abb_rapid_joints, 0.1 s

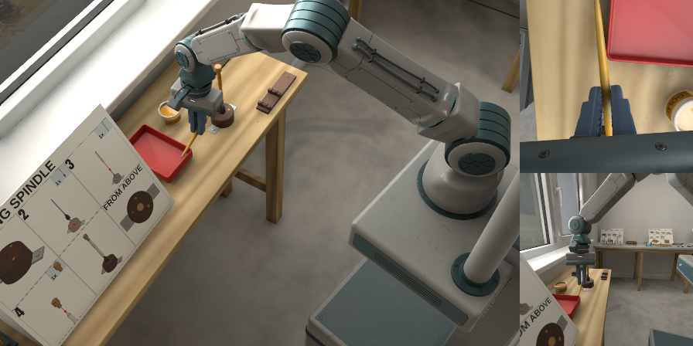R joints -30 52 -18 84 30 49 69, 614 221 76, -4 14 -99, 94 33 0, 9. Torso joints 517. Base. Camera -137 807 1276, 38 -41 -83, -74 -68 -1
MoveAbsJ [-29.8,52.4,-17.6,83.6,29.8,49.2,69.1], vmax, fine, tool0;
g_MoveTo 8.7;
Set_torso [516.6];
Set_base [0.0,0.0,0.0];

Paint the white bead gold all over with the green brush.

MoveAbsJ [-29.9,53.5,-18.5,80.9,30.4,50.7,72.6], vmax, fine, tool0;
g_MoveTo 0.0;
